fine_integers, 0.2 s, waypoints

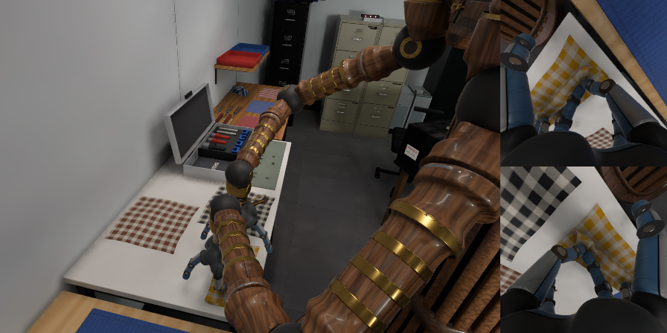R 518 -30 866, 0 0 -100, 1 100 0, 0, tips 0 -10 180, 116 0 177, 0 9 180, -116 0 177. L 515 140 867, 0 0 -100, 1 100 0, 0, tips 0 9 180, 116 0 177, 0 -9 179, -115 0 177. Base. Camera 363 699 1640, 14 -84 -53, -98 -20 6
51819,-2972,86617,-104,-31406,-6,0,0,-1006,18004,11567,0,17727,-4,877,17965,-11562,15,17723,51494,13968,86666,114,31366,36,0,0,891,17978,11556,0,17658,-16,-911,17942,-11505,-1,17708,0,0,0

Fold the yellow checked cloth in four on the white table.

51564,-2981,86333,-106,-31409,-1,41,0,1321,16503,11608,0,17725,-2,-2246,15765,-11517,15,17656,51291,14032,86356,121,31370,50,0,0,-1415,16491,11518,0,17674,-9,2263,15664,-11515,0,17700,3,-18,-1
